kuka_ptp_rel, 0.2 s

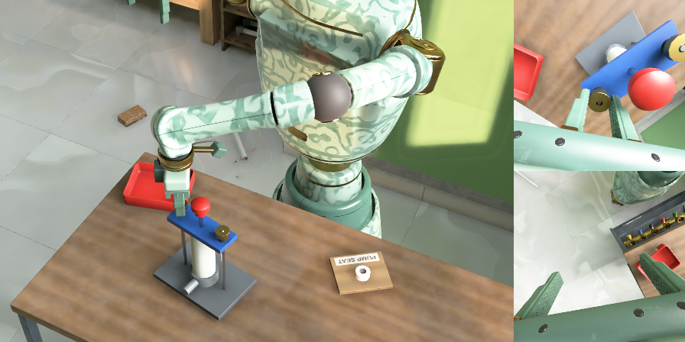R joints 36 145 -22 134 161 -84 35, 259 -398 335, 0 0 -100, 0 100 0, 110. L joints 118 2 -121 61 -84 90 157, 579 35 211, 1 0 -100, 71 70 1, 29. Torso joints 306. Base. Camera 1299 878 1394, -53 -47 -70, -67 74 1

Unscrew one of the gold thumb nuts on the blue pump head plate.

L: GRIP(44.1)
